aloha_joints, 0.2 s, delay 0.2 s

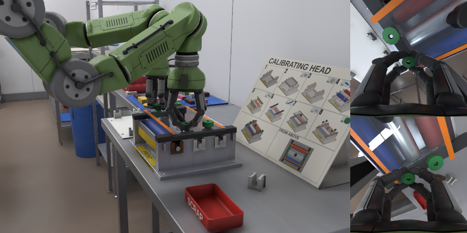R joints -11 -2 25 95 106 164 149, 455 -125 115, 0 0 -100, 85 -53 0, 4, tips 19 -9 146, 18 10 145, -18 7 144, -18 -7 145. L joints -15 -27 82 45 135 126 -152, 457 96 116, -1 0 -100, -54 -84 0, 2, tips 19 10 145, 18 -9 145, -18 -9 146, -18 8 145. Torso joints 840. Base. Camera 98 -925 381, 36 89 -27, 93 -38 0
[-0.267, -0.463, 1.432, 0.786, 2.365, 2.197, -2.645, 0.02, 0.019, 0.010, 0.145, 0.018, -0.009, 0.145, -0.018, -0.009, 0.146, -0.018, 0.008, 0.145, -0.190, -0.030, 0.428, 1.664, 1.851, 2.858, 2.598, 0.03, 0.019, -0.009, 0.146, 0.018, 0.010, 0.145, -0.018, 0.007, 0.144, -0.018, -0.007, 0.145, 0.840, 0.000, 0.000, 0.000]

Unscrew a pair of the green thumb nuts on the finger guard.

[-0.269, -0.415, 1.296, 0.932, 2.304, 2.292, -1.800, 0.00, 0.019, 0.001, 0.142, 0.018, 0.001, 0.141, -0.018, 0.004, 0.141, -0.018, -0.003, 0.141, -0.191, -0.130, 0.620, 1.535, 1.959, 2.741, 1.798, 0.00, 0.018, -0.001, 0.142, 0.018, -0.003, 0.140, -0.018, -0.002, 0.140, -0.018, 0.003, 0.140, 0.840, 0.000, 0.000, 0.000]
